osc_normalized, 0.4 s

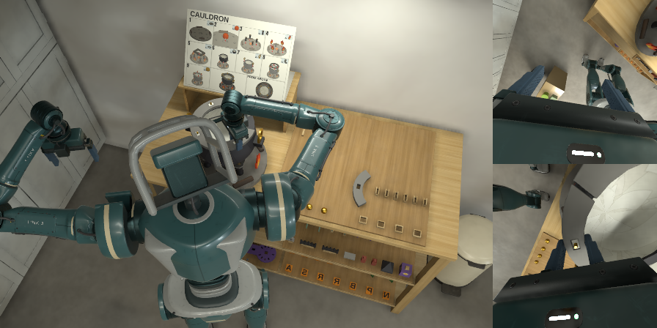R 411 -123 252, 0 0 -100, 92 38 0, 36. L 299 364 403, 0 0 -100, 0 -100 0, 110. Base. Camera -483 -111 1469, 55 -3 -84, -10 -99 -4

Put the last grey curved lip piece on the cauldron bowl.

[0.000, 0.001, -0.002, 0.000, -0.004, 0.000, 0.09, 0.000, 0.000, 0.000, 0.000, 0.000, 0.000, -1.00, 0.000, 0.000, 0.000]
